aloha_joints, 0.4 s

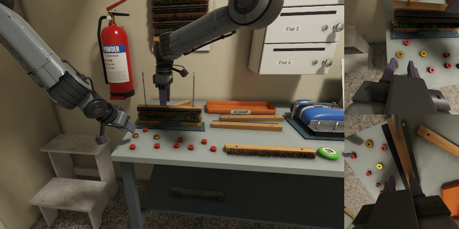R joints -14 7 -53 90 24 -72 -54, 208 1 136, 4 3 -100, 99 -13 4, 38. L joints -28 23 -70 71 49 -3 32, 69 129 68, 65 -17 -74, -25 -97 1, 36. Torso joints 691. Base. Camera -514 -140 402, 90 14 -41, 14 -99 -3
[-0.486, 0.409, -1.217, 1.244, 0.864, -0.052, 0.556, 0.38, -0.236, 0.122, -0.919, 1.579, 0.426, -1.261, -0.934, 0.41, 0.691, 0.000, 0.000, 0.000]

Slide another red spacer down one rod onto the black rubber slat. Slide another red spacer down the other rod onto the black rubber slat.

[-0.527, 0.303, -1.222, 1.092, 0.908, 0.029, 0.557, 0.38, -0.470, 0.234, -1.007, 1.734, 0.730, -0.889, -0.606, 0.38, 0.691, 0.000, 0.000, 0.000]
